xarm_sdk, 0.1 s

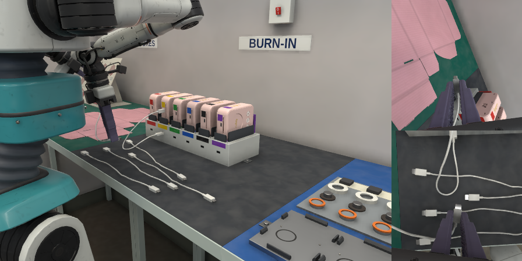R 322 10 65, 15 -8 -98, -46 -89 0, 15. L 495 219 197, 75 -24 -62, 49 -42 76, 12. Base. Camera -336 -681 349, 83 49 -28, 51 -86 0
right.set_servo_cartesian([321.6, 9.8, 64.7, 179.8, -10.1, -27.3])
right.set_gripper_position(99)
left.set_servo_cartesian([495.0, 219.1, 197.3, 128.9, -11.2, 63.5])
left.set_gripper_position(79)
base.move(0.0, 0.0, 0.0)

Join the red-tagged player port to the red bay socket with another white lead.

right.set_servo_cartesian([326.9, 33.0, 57.4, 179.9, -10.0, -25.7])
right.set_gripper_position(0)
left.set_servo_cartesian([506.7, 208.7, 188.9, 121.8, -9.2, 61.4])
left.set_gripper_position(0)
base.move(0.1, -0.1, 0.0)
